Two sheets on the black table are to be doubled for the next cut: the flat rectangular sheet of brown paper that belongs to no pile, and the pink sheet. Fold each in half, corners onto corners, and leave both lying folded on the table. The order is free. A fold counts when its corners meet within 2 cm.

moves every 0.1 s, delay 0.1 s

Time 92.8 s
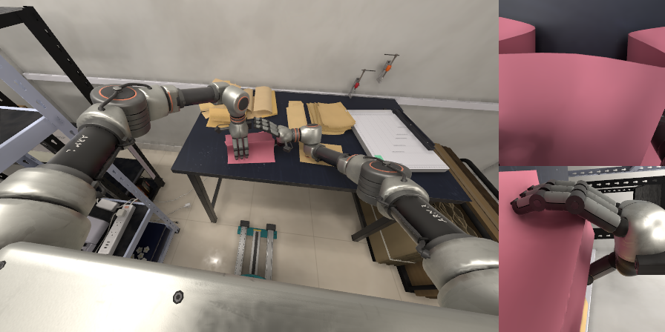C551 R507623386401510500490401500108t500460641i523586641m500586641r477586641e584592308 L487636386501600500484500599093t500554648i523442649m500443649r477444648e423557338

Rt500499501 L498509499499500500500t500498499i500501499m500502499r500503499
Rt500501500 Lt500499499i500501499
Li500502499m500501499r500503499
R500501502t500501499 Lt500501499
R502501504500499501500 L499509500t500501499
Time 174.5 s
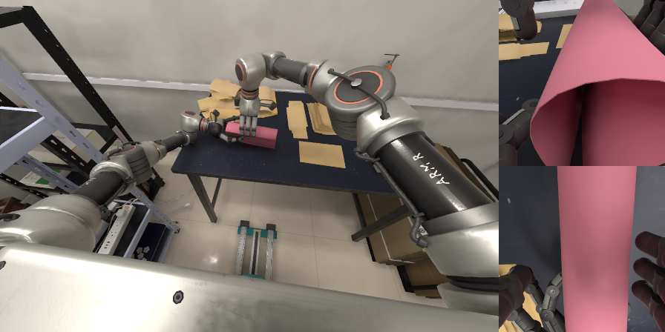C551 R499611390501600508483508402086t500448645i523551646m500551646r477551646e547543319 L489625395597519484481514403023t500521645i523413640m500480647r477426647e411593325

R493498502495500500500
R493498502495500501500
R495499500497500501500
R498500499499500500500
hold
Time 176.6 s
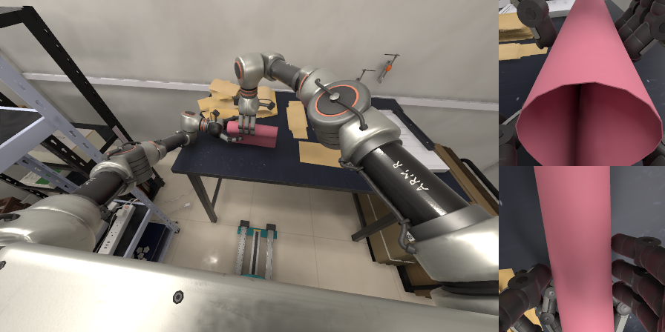C551 R498612391501600503478503402048t500465645i523531646m500531647r477532647e541548318 L489625395597519484481514403023t500521645i523413640m500480647r477426647e411593325

Rr500488498
Rt500511497i500492499m500492499r500491499
Rt500504500m500495500
Rt500500501i500497500r500497500
Rt500499501m500498500
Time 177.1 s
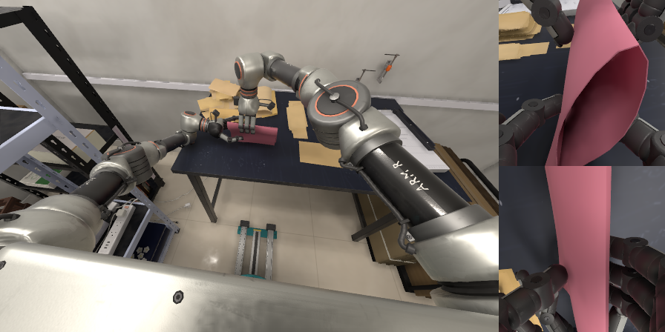C551 R498612391501600503478503402024t500479643i523521645m500521645r477521645e541548318 L489625395597519484481514403023t500521645i523413640m500480647r477426647e411593325

Rt500499501i500499501r500499501
Rt500499501m500499501
hold
Rr500499500
Rt500501500
hold
Rt500504499i500497499m500497499r500497499
R500498500501500500500t500513496i500492498m500492498r500493498
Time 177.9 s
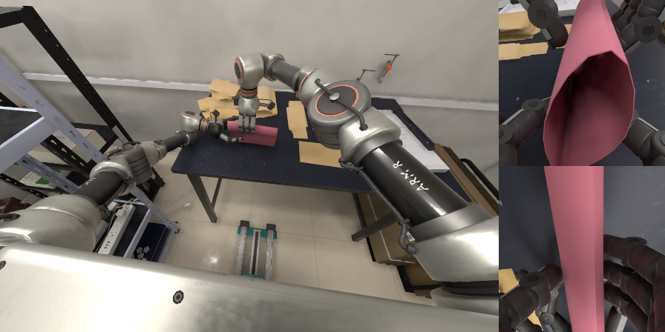C551 R498612391501600503478503402030t500474645i523521647m500521647r477522647e541548318 L489625395597519484481514403023t500521645i523413640m500480647r477426647e411593325

R500496500t500523491i500487496m500487496r500488496
R500496501501500500500t500528488i500485495m500485495r500485495
R499496501502500500500t500524489i500487496m500487496r500487496
R499495501502500500500t500517492i500489497m500490497r500489497
R500496500t500512495
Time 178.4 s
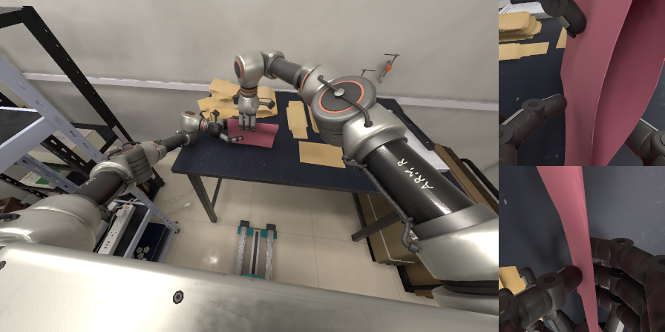C551 R498610391501600506478506403000t500492639i523509643m500510643r477510643e543546318 L489625395597519484481514403023t500521645i523413640m500480647r477426647e411593325

R501498500501500500500t500510496i500494499m500493498r500494499
Rt500508497i500495499m500494499r500495499
Rt500505499i500496500m500495500r500496500
Rt500502500i500498500m500497500r500498500
Rt500500501i500499500m500498500r500499501
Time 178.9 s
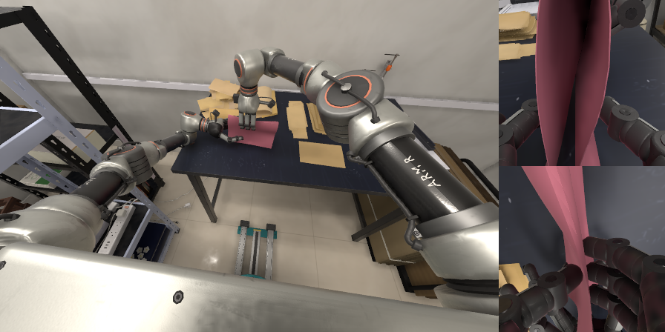C551 R498609391501600507478507403000t500491641i523509645m500509645r477509644e544544318 L489625395597519484481514403023t500521645i523413640m500480647r477426647e411593325

Rt500499501m500499500
Rt500498501i500500501r500500501
Rt500498501m500499500
Rt500498501i500500501m500499500
Rm500499500
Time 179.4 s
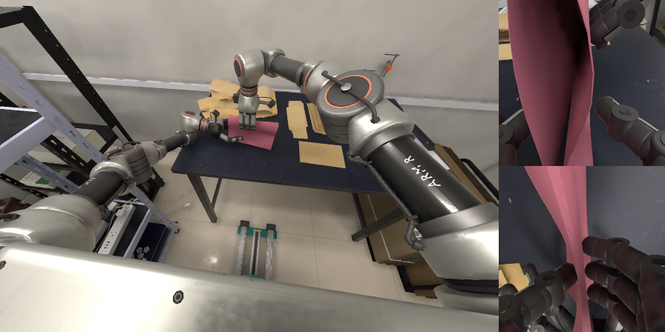C551 R498609391501600507478507403006t500487643i523509646m500511646r477511646e544544318 L489625395597519484481514403023t500521645i523413640m500480647r477426647e411593325

Rt500499501r500499500
hold
Rt500504499i500498499m500497499r500497499 Lt500505500i500487491m500496500r500474485
Rt500512495i500494497m500493497r500493497 Lt500511500m500490500r500475485
Rt500519492i500490496m500489496r500489496 Lt500515500i500487490m500485500
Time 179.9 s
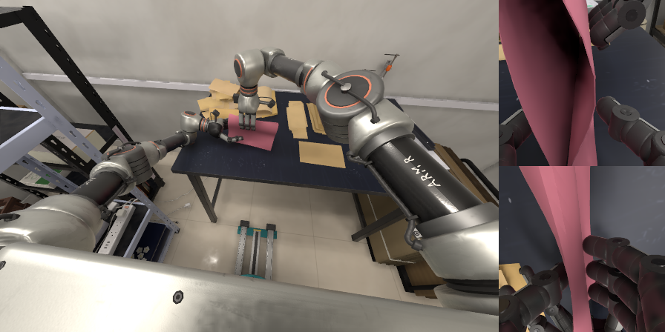C551 R498609391501600507478507403008t500485645i523510647m500511647r477511647e544544318 L489625395597519484481514403027t500523645i523407637m500478647r477413641e411593325

Rt500519490i500490495m500488495r500489495 Lt500518500m500483500r500490492
Rt500515492 Lt500519500m500482500
Ri500491497 Lt500520500m500481500
Lt500520500m500481500
Lt500515500r500499499
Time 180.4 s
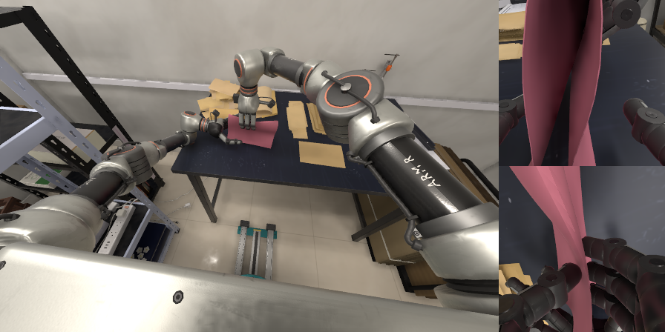C551 R498609391501600507478507403000t500491643i523507646m500508646r477507645e544544318 L489625395597519484481514403077t500547645i523398629m500453647r477398630e411593325

hold
Rt500515492i500492496
hold
hold
hold
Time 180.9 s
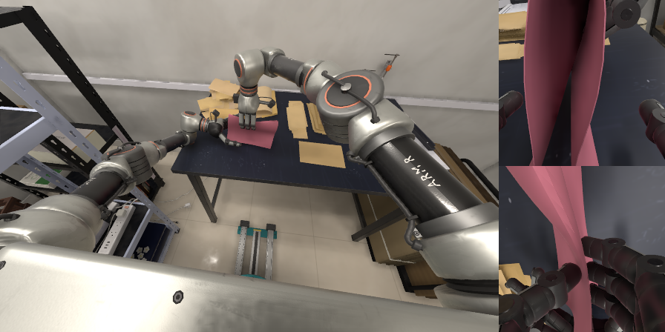C551 R498609391501600507478507403000t500491643i523506646m500508646r477507645e544544318 L489625395597519484481514403098t500559645i523398629m500443647r477397629e411593325

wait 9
L496500501
L488499503
L478498505
L468497506
L463495506
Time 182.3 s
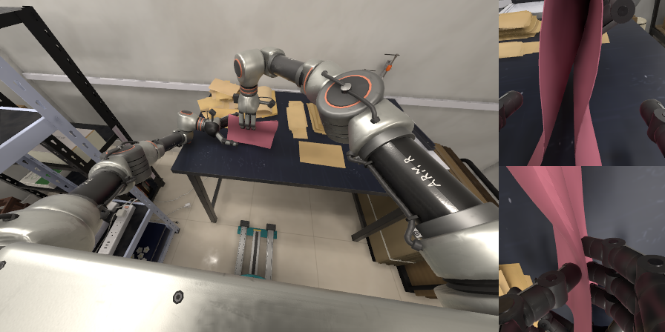C551 R498609391501600507478507403000t500491643i523506646m500508646r477507645e544544318 L483624396597519484482514403099t500559645i523398629m500443647r477397629e410593325

L462492505500500501500
R500500500501500500500 L467487504500500503500
R500500500506500498500 L476480504501500504500
R500500500510500497500 L484475503501501504500
R500501499513500497500 L491474502500501503500
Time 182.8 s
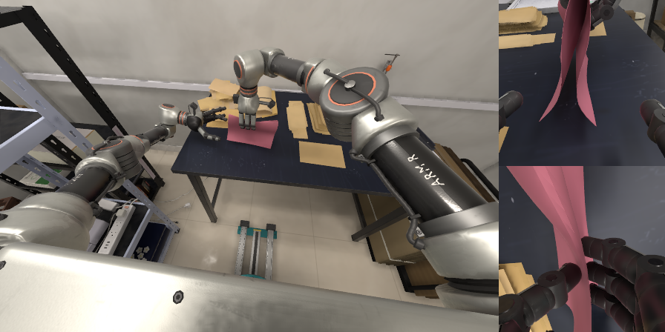C552 R498609391503599511478511403000t500491643i523506646m500508646r477507645e546542318 L465618399596523485482514403099t500559645i523398629m500443647r477397629e403587326

R500502499514500498500 L497477501500500502500
R500504499513500498500e512487500 L499484500500500502500
R500504500511500498500e507492500 L499491500500500502500
R500504501509500498500e503493499 L500496501
R500504501507500498500
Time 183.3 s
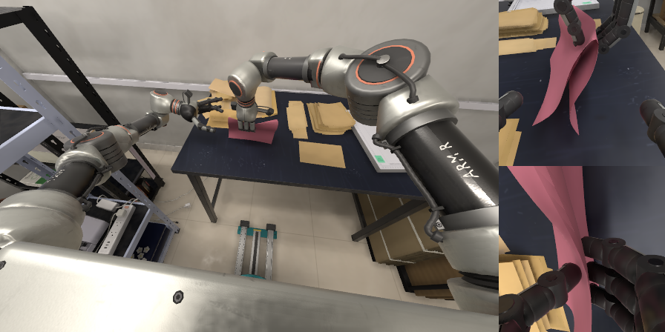C551 R499611392508594534479535409000t500491643i523506646m500508646r477507645e553533318 L463608399595528485480513403099t500559645i523398629m500443647r477397629e397581326

hold
hold
hold
hold
R499502498t500513494i500495497m500492497r500494498
R499503496t500494501i500512502m500510502r500512502
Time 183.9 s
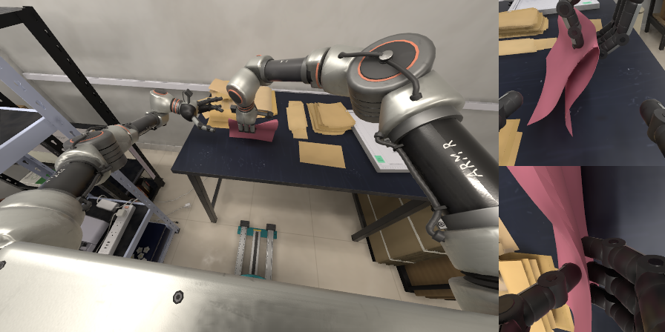C551 R499612392509591540480541411000t500491643i523506646m500508646r477507645e553532318 L463608400595528485480513403099t500559645i523398629m500443647r477397629e397581326

R499504495t500466504i500537503m500533503r500534503
R499504496t500453503i500544502m500540502r500540502
R499504496t500453499m500534499r500533500
R499504495t500472498i500521498m500524497r500523498
R500504496t500488498i500510498m500512498r500512498
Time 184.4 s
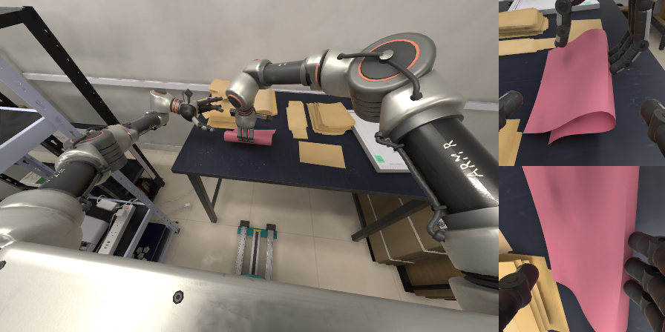C551 R498614389509591540480541411081t500448646i523548648m500547648r477547648e553531318 L463608400595528485480513403099t500559645i523398629m500443647r477397629e397581326

R499503495t500498500
R498502490499500501500
R497500486497500501500t500501500
R497498484495499501500
R497496485492500502500
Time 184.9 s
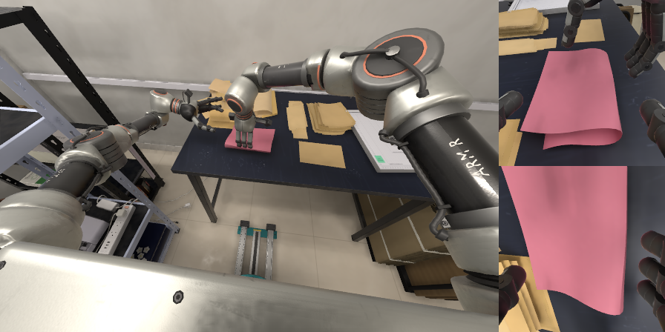C551 R497615384508592538480538410095t500443645i523555647m500555647r477556647e555530318 L463608400595528485480513403099t500559645i523398629m500443647r477397629e397581326

R497495487489500503500
R498495490487500503500
R499495493485500503500
R499495495484500503500
R499495498485500503500
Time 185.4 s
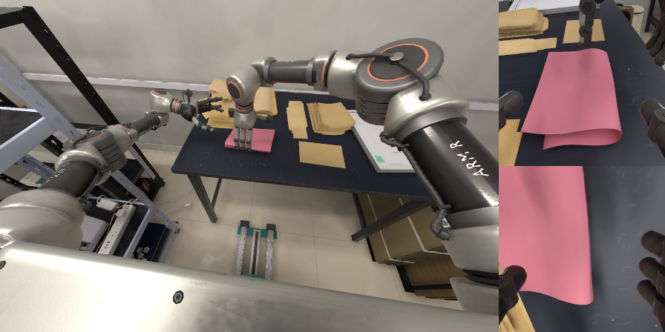C551 R495612378503599515478515404095t500443645i523555647m500556647r477556647e557533319 L463608400595528485480513403099t500559645i523398629m500443647r477397629e397581326

R499496499488500503500
R500498500493500502500
hold
hold
hold
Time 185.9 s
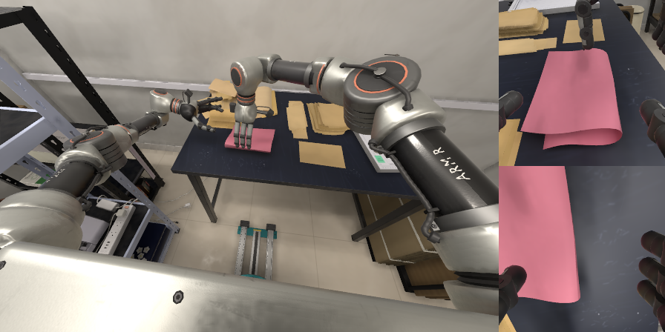C551 R495611377499600500478500402095t500443645i523555647m500556647r477556647e554539319 L463608400595528485480513403099t500559645i523398629m500443647r477397629e397581326

hold
R500500500
Lt500502500i500501501m500498500r500501501
Lt500506500i500508506m500494500r500508506
Lt500510501i500518513m500489501r500518513
Lt500514500i500524515r500524515
Lt500509500i500521512m500490500r500521512
Lt500507499m500494499
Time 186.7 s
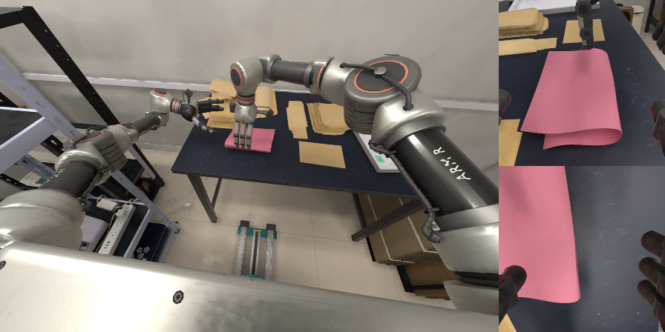C551 R495611377499600500478500402095t500443645i523555647m500556647r477556647e554539319 L463608400595528485480513403124t500572646i523420644m500430648r477419644e397581326

Lm500496499
hold
hold
R505500502t500505500i500495500m500495500r500495500 L500498500507504502500t500494500i500506500m500505500r500507500
R510501505499500499500t500511500i500489500m500490500r500489500 L500497500514508503500t500488500i500512500m500511500r500512500
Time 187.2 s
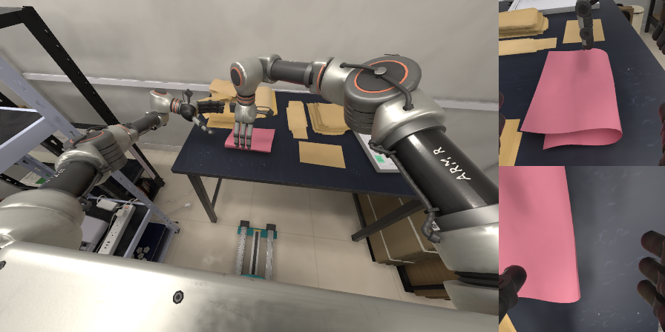C551 R495611377499600500478500402095t500443645i523555647m500555647r477556647e554539319 L463608399595528484479515403126t500575645i523426647m500427647r477426647e397581326

R514501507t500511500i500488500m500489500r500488500 L500497500516510504500i500511500m500511500r500511500
R514502508i500488500m500489500r500488500 L499496500515510504500t500491499i500510499m500510499r500511499
R515502508t500505500i500488500m500488500r500488500 L499496499515510504500t500493499i500511499m500510499r500511499
R514502507t500504500i500488500m500488500r500488500 L500496499515511504500t500494500i500511500m500511500r500511500
R514502507t500506500i500495500m500490500r500495500 L500497500515511503500t500494500i500512500m500512500r500512500
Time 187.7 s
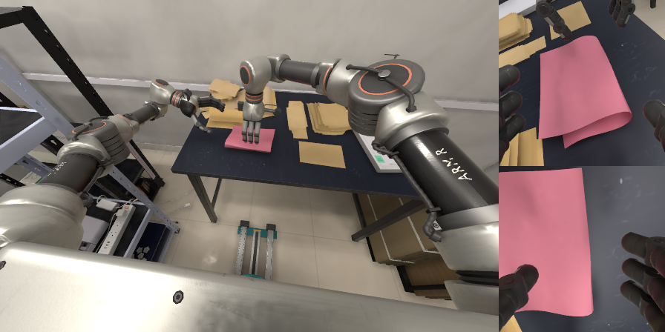C551 R504612381500600500478500402065t500455645i523537647m500537647r477537647e558541320 L462606399588541476458542419097t500560645i523446646m500446646r477446646e402575330

R515503507t500508500i500495500m500495500r500495500 L500497500515511503500t500493500i500512500m500512500r500513500
R515504507t500511500i500497500m500496500r500496500 L499497499514511503500t500492500i500512500m500512500r500512500
R514505507t500503500r500497500 L500496499514511503500t500491500i500505500m500505500r500505500
R513507507t500513497i500491498m500491498r500491498 L500497499514512503500t500490500i500505500m500505500r500505500
R512509506t500504500i500499500m500499500r500499500 L500497500514512503500t500490500m500504500r500503500
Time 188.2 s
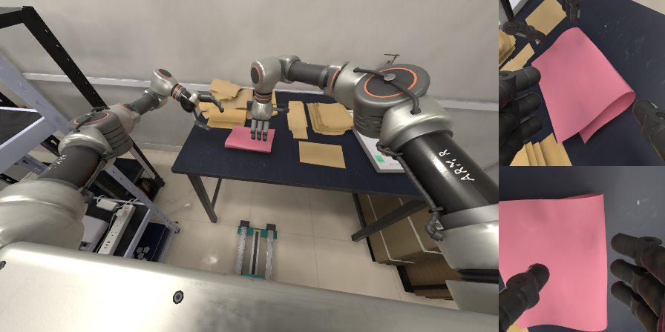C551 R512614385500600499478499402048t500464645i523530646m500530647r477530646e561543320 L462605399580553471441559445074t500550645i523459647m500459647r477459647e405570332

R511511506t500509498i500496499m500497499r500496499 L500498500514512503500t500490500i500503500
R509512505500500499500t500499501i500503501m500504501r500503501 L500497499514512503500t500494500i500505500m500505500r500505500
R505511502 L501498499514513503500t500500499i500501500m500501500r500501500
R502508501 L500498499512512502500t500497500
R501505501m500501500 L500499500507507501500
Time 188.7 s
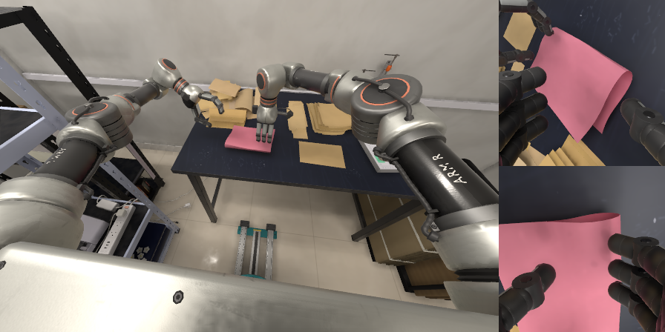C551 R516620387501600499478499402044t500468645i523530647m500530647r477530647e562546320 L462604398571563469430566474062t500543645i523463647m500463647r477463647e407565334

R500502500 Lt500497500m500499500r500499500
L500500500
hold
hold
R498507500500500501500 L501500500506506502500
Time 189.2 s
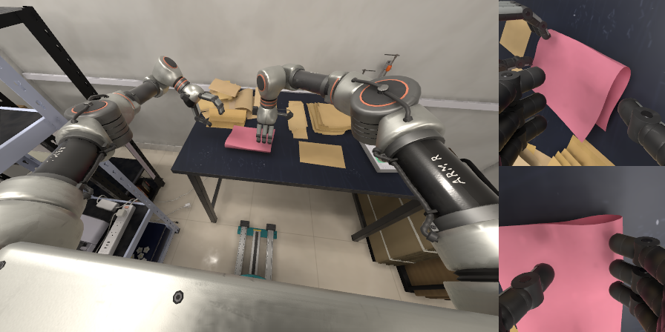C551 R516621387501600499478500402046t500468645i523531647m500531647r477531647e562547320 L462604398569565469428567479060t500540645i523462647m500462647r477463646e407564334

R497515500 L502499499511512503500
R498518498 L502498499513513503500
R499518496 L501499499513514502500
R499517495 L500499499512514502500
R499517495 L502500499511514503500
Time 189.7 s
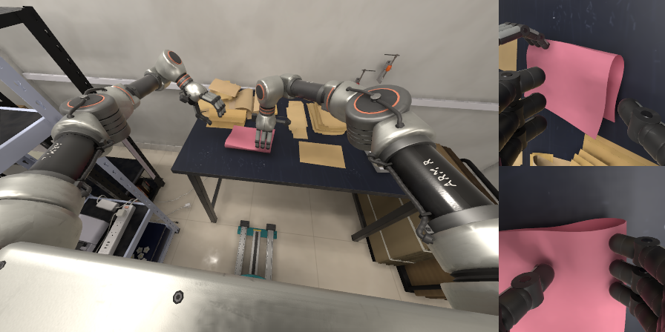C551 R515630386500600499478499402046t500468645i523531647m500531647r477531647e562552320 L462603398559575470425564513060t500540645i523462647m500462647r477463646e408560335

R500515497 L502500499511514503500
R500514498 L502500499512514502500
R500512498 L501500499511515502500
R499511499 L501500499511515503500
R500510500 L503501499511515503500
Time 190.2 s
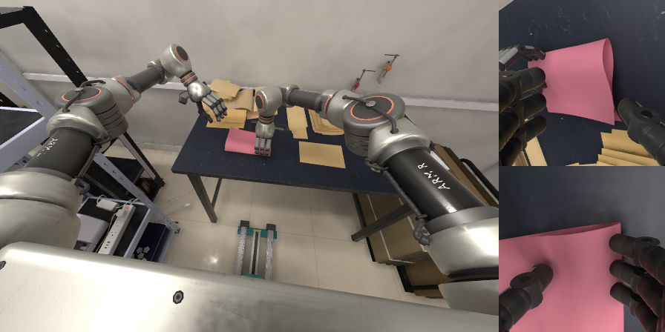C551 R514636385500600499478499402047t500466645i523531647m500531647r477530646e562556320 L463604397547584472431554547060t500540645i523462647m500462647r477463646e408556335

R500510500 L502501499510515503500
Rt500502499r500501501 L502502499510515503500
L502502500509514503500
Rt500503499 L502501501505509502500
Rr500502502 L501501501
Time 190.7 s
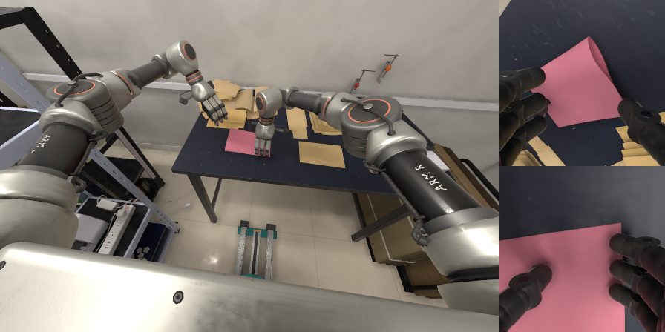C551 R514637385499600499478499402048t500466645i523531647m500531647r477530646e562557321 L464604397536590476443542571060t500540645i523462647m500462647r477463646e407553335

Rt500504500
hold
Rr500503502
hold
Rt500504499
Rr500503501 L500501502
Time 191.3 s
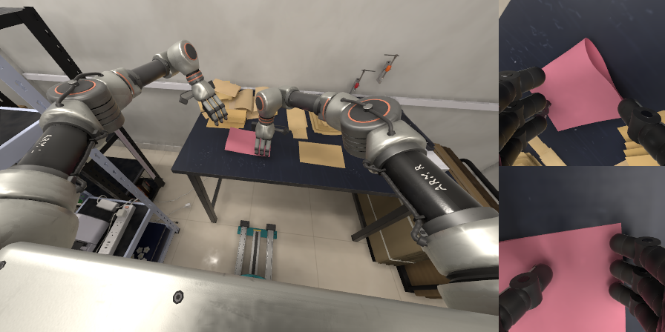C551 R514637385499600499478499402047t500466645i523531647m500531647r477530647e561557320 L464604397536590476444541572060t500540645i523462647m500462647r477463646e407553336

Rt500505499
hold
Rr500503501
L500501501
R500502500500499499500t500498500i500506500m500506500r500510501 L503501500502504501500
R500494500t500491500i500514500m500513500r500518501 L507502499506510503500
R500483501t500484501i500516500m500516500r500523500 L510502499508514503500
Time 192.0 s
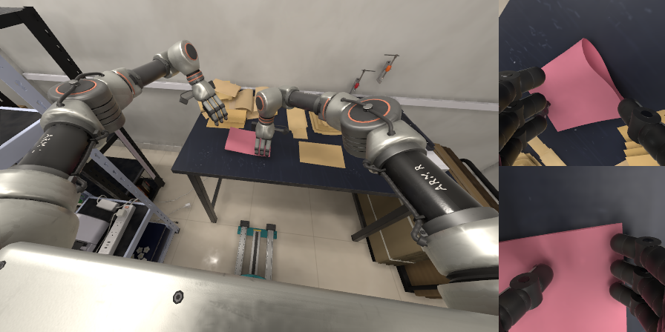C551 R514636385500600499479499402049t500467645i523534647m500534647r477533647e562556320 L465605396534591477447539575060t500540645i523462647m500462647r477463646e408552336

R501474504t500483500i500510500m500510500r500521499 L511502498509516504500
R501469505t500485500r500512498 L511503497509516504500
R501467505t500495500r500498500 L511505497508516504500
R506469504t500500499r500492500 L511507498508516504500
R513474503t500503500r500492500 L511508498508517504500
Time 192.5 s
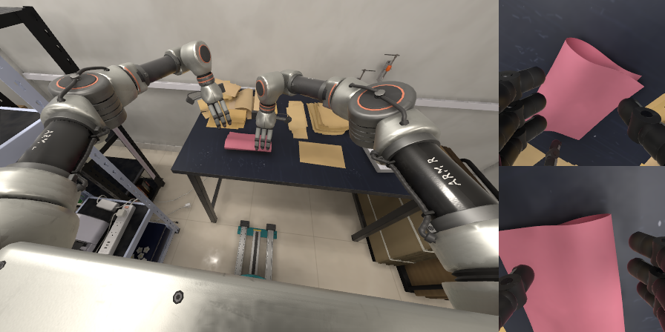C551 R515623386500600499479499402079t500450645i523546647m500546647r477555646e562549320 L470607395522596483468523592060t500540645i523462647m500462647r477463646e411550336

R524481501r500495500 L511509497507517505500
R535489501 L512510497507516505500
R537496501e527489497 L512511498507516505500
R531500501e520493498 L511513498507517505500
R519501501e514500498 L510515498506517506500
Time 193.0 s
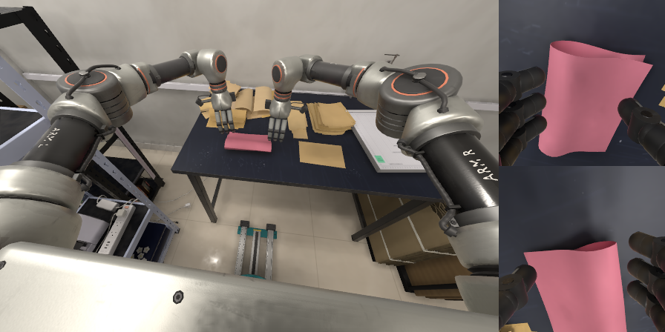C551 R531614387500600499479499402076t500452645i523546647m500546647r477546647e576540319 L476613394508599493501507600060t500540645i523462647m500462647r477463646e416549337

R508501500e506500499 L510516497506516506500
L508512498505512504500
L504506499502506502500
L501501500
hold
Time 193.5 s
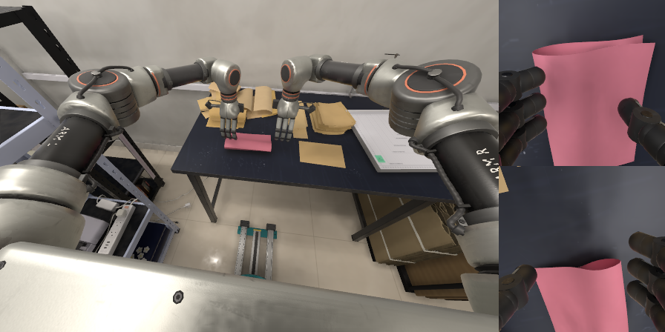C551 R534614387500600499479499402076t500452645i523546647m500546647r477546647e578540318 L480618393500600500522500598060t500540645i523462647m500462647r477463646e419549338

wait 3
L499499499
hold
L500500500
hold
hold
L492491500e494491499
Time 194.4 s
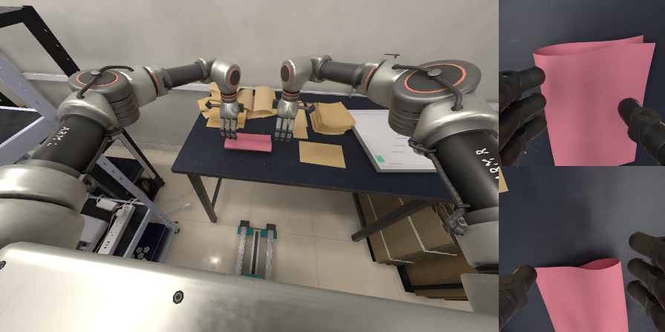C551 R534614387500600499479499402076t500452645i523546647m500546647r477546647e577540318 L480618393500600500521500598060t500540645i523462647m500462647r477463646e419549338

L482482501
L474480501
L469483501
L472488500
L479493500
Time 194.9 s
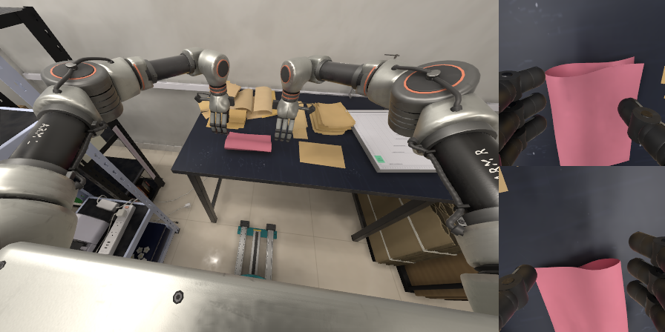C551 R534614387500600499479499402076t500452645i523546647m500546647r477546647e578540319 L470611394500600500521500598060t500540645i523462647m500462647r477463646e410544336

L489497500
hold
hold
R505501499500506500500
R510502498500512500500
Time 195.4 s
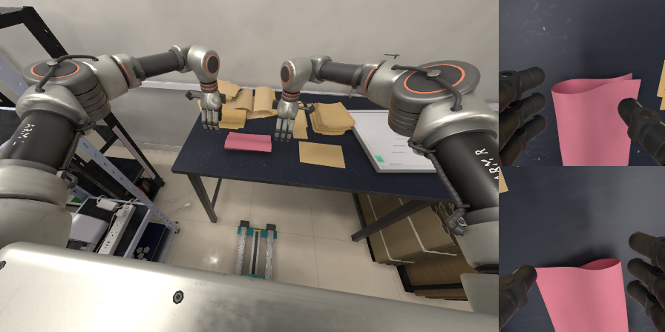C551 R534614387500600499479499402076t500452645i523546647m500546647r477546647e577540319 L464609394500600500521500598060t500540645i523462647m500462647r477463646e406544334

R514502498500515500500
R516502497500517500500
R516503497500517500500
R516503497500518500500
R516503496500518500500
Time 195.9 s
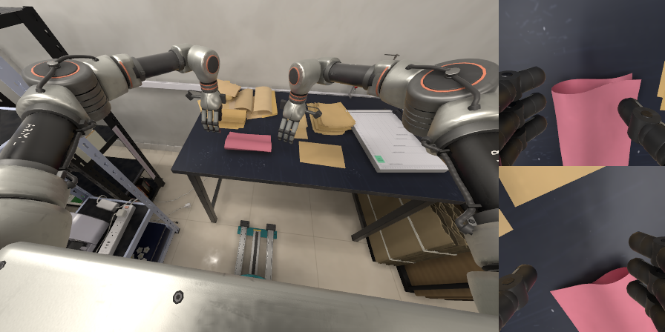C551 R542616386500600499449499414076t500452645i523546647m500546647r477546647e586539317 L464609394500600500521500598060t500540645i523462647m500462647r477463646e406544335

R517503497500517500500
R516503497500517500500
R516503497500518500500
R516503497499518500500
R516504497499517500500
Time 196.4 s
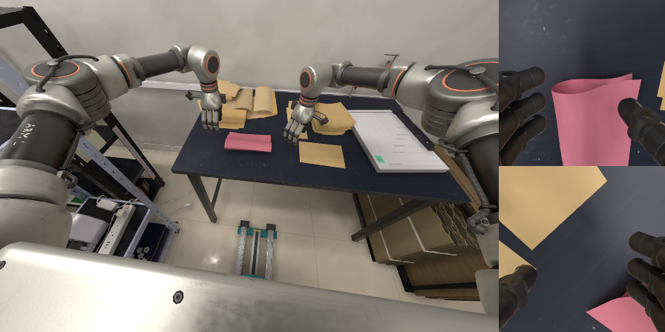C551 R550617384500600500425500434076t500452645i523546647m500546647r477546647e592538315 L464609394500600500521500598060t500540645i523462647m500462647r477463646e406544334

R516504496500517500500
R516504497500518500500
R515504497500518500500
R515505497500517500500
R516505497500517500500
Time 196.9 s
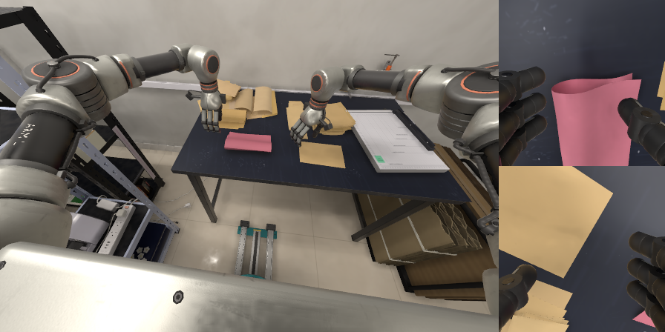C551 R560620382499600499406499466076t500452645i523546647m500546647r477546647e599538312 L464609394500600500521500598060t500540645i523462647m500462647r477463646e406544334

R516505497500518500500
R515506497500518500500
R514507497500518500500e512508495
R513509497500517500500e511510496
R513510497500517500500 L500500500
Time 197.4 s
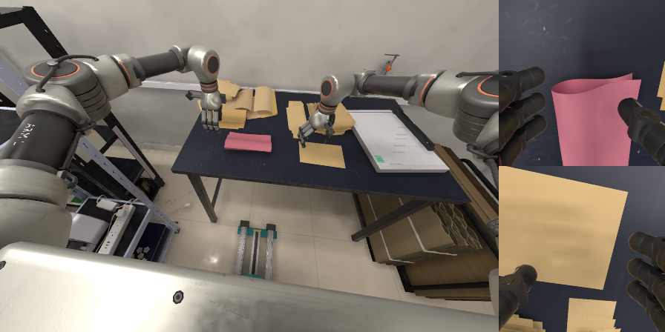C551 R568623380499600500400499500076t500452645i523546647m500546647r477546647e605540309 L464609394500600500521500598060t500540645i523462647m500462647r477463646e406543335

R509509498500514500500
R505508499500510500500
R502505500500506500500
hold
hold
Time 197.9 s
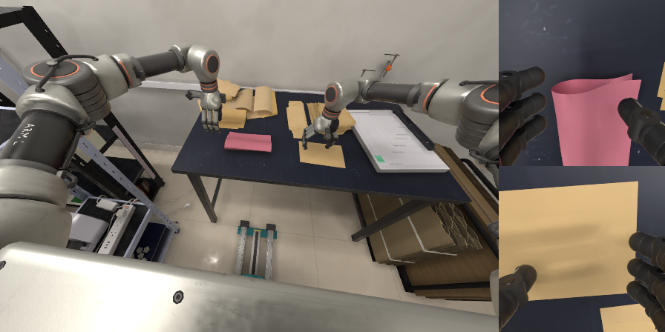C551 R572627379499600500402499519076t500452645i523546647m500546647r477546647e606542309 L464609394500600500521500598060t500540645i523462647m500462647r477463646e406543334

hold
hold
R501512500500498500500
R502524501500497499500
R502523501
R500515500
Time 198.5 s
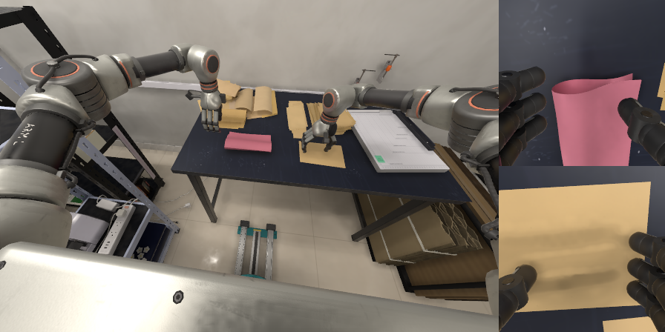C552 R572634380500600500401500517076t500452645i523546647m500546647r477546647e605546309 L464609393500600500521500598060t500540645i523462647m500462647r477463646e406543334

R499511499
R500509499
R500506500
hold
hold
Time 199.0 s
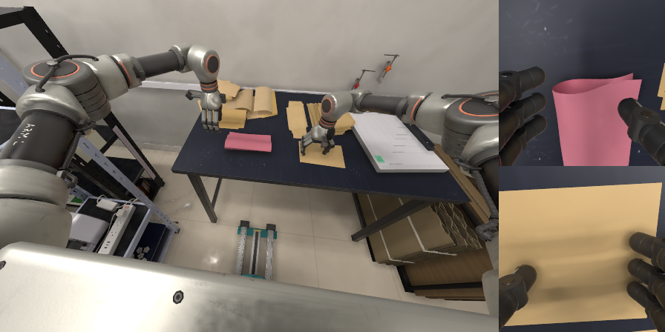C551 R572637380499600500401499517076t500452645i523546647m500546647r477546647e605548310 L464609394500600500521500598060t500540645i523462647m500462647r477463646e406543335

Rt500503500i500496500m500496500r500496500
hold
Rt500504500
Rt500506500i500496500
Rt500520498i500490500m500490500r500490500
Rt500531495i500483499m500483499r500483499
Rt500528494i500484498m500484498r500483498
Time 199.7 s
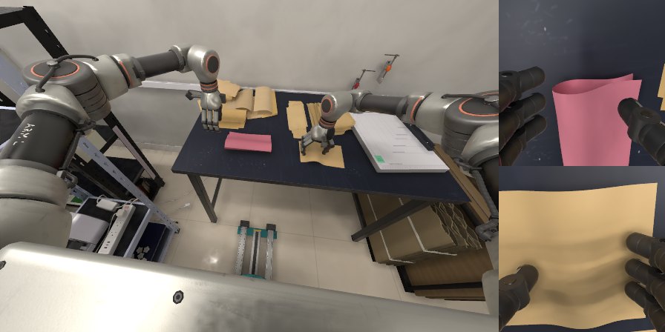C551 R572637380499600500401499517069t500456645i523542646m500543646r477543646e605548310 L464609394500600500521500598060t500540645i523462647m500462647r477463646e406544335

Rt500518496i500486498m500486498r500486498
Rt500506500i500491500m500490500r500490500
Rt500499502m500494501
R501505499t500497502
Rt500497502i500498501m500498501r500498501
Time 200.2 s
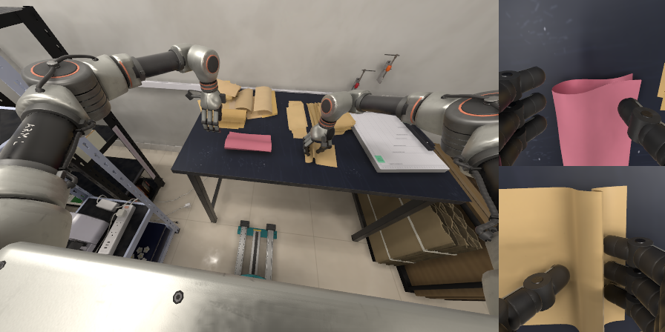C551 R572637380499600500401499517025t500481642i523524645m500524645r477524645e605548310 L464609394500600500521500598060t500540645i523462647m500462647r477463646e406543335

Rt500497502
R501506500i500500501m500500501r500500501
Rt500498501m500500501
Rt500497501
hold
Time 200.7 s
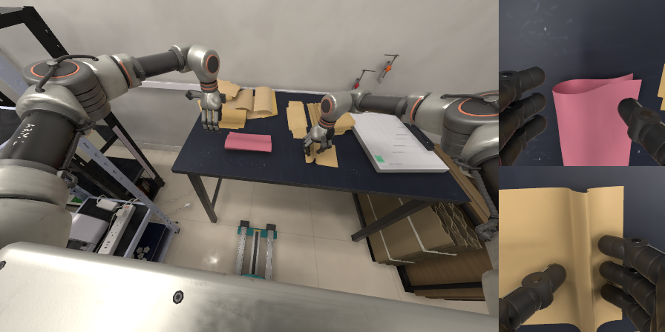C551 R572637380499600500401499517027t500478643i523522645m500522646r477522645e605548310 L464608394500600500521500598060t500540645i523462647m500462647r477463646e406543335

R501501501500500500500t500500501i500499501m500499501r500499501
R501501500t500501500m500498500r500498500
R501501499499500500500t500503500i500498500
Ri500498500m500497500r500497500
R500499500i500498500
R500498500t500503500i500498500
